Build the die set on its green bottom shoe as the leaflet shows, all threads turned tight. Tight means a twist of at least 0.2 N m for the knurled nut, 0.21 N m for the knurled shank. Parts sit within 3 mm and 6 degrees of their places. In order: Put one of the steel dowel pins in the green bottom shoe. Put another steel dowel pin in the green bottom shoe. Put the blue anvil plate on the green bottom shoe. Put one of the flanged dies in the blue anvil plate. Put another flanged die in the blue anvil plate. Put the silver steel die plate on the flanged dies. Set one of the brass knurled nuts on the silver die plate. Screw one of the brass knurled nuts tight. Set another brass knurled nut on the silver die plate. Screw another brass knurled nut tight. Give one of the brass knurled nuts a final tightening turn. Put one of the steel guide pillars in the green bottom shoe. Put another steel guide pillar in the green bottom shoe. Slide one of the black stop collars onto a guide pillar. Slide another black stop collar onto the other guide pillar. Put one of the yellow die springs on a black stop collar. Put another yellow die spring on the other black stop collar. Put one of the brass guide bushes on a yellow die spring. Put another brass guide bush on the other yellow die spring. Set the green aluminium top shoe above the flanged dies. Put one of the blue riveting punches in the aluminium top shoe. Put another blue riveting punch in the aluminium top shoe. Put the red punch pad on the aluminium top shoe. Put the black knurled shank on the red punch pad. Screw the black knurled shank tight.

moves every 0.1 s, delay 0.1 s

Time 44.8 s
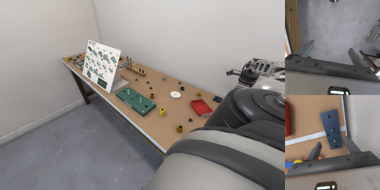C539 R635610369500600500572500569074e600536309 L393534266500600500431500428110e398490195 E454540

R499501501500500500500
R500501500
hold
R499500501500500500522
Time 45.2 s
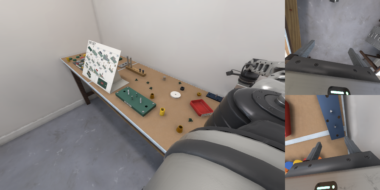C539 R635610369500600500572500570074e600536309 L393534266500600500431500428110e398490195 E454540

R495500505500499500500
R489501510500498500500
R485504514500497500500
R484507516500497500500
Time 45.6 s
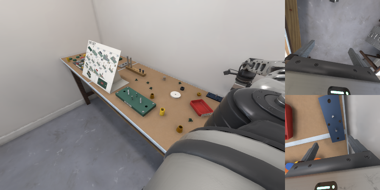C539 R632611372500600500570500571096e599536311 L394534266500600500431500428110e398490195 E454540

R485512515
R488516511500499500500
R493515507500499500500
R496512503
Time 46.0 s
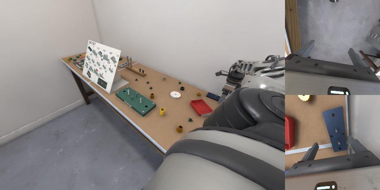C539 R626616378500600500569500573096e594537317 L394534266500600500431500428110e398490195 E454540

R498511501e489497513
R500509500e487495515
R501506500e489498511
R500503501
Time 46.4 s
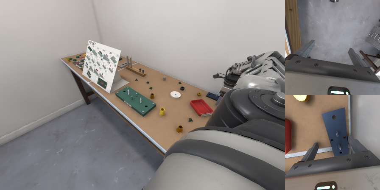C539 R626620378501600500568500573096e590537322 L393534266500600500431500428110e398490195 E454540

hold
hold
R500500500500500501460
R500500500500500500460
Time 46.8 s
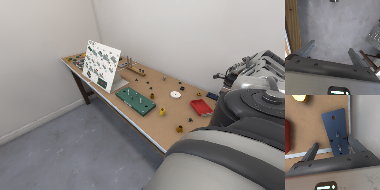C539 R626621378500600500568500573094e588537324 L394534266500600500431500428110e398490195 E454540

R500500500500500500460
R499500499500500501460
R500500499500500500460
R500500499500500500490
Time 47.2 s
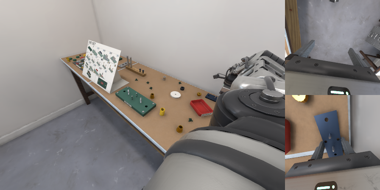C539 R626621378500600501568500573054e588537324 L394534266500600500431500428110e398490195 E454540

R500500499500500500490
R500500500500500500490
hold
hold
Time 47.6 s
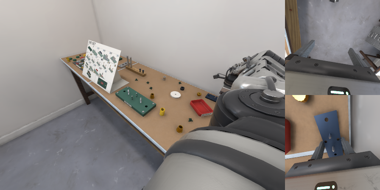C539 R626621378500600501568500573054e588537324 L394534266500600500431500428110e398490195 E454540

hold
hold
R498491499499500500500
R498481499
R494474500
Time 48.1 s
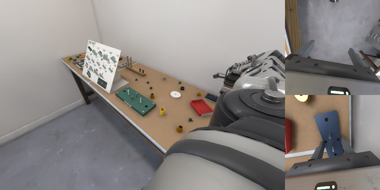C540 R625619378500600499568501573054e589536322 L393534266500600500431500428110e398490195 E454540

R485471500
R477471502501500500500
R464473502
R449476502
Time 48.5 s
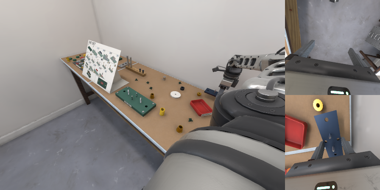C540 R618607378500600500569500573054e597531314 L393534266500600500431500428110e398490195 E454540

R438480502
R434486501
R433491501
R433493500500501501500
